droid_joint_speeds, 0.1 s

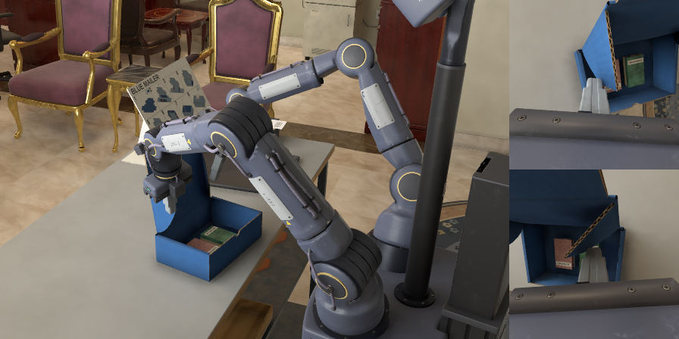R joints -10 38 4 83 -13 50 12, 574 -92 170, 21 25 -95, 13 -97 -22, 0. L joints -3 35 8 85 -13 52 1, 558 118 174, 17 -27 -95, -25 -94 22, 0. Torso joints 534. Base. Camera -312 1180 945, 46 -77 -44, -85 -52 2

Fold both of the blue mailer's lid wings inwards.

[-0.02, 0.30, 0.00, -0.47, 0.01, 0.16, -0.03, 1.00, -0.04, 0.06, -0.01, -0.13, -0.02, 0.04, 0.03, 1.00, 0.000, 0.000, 0.000, 0.00]
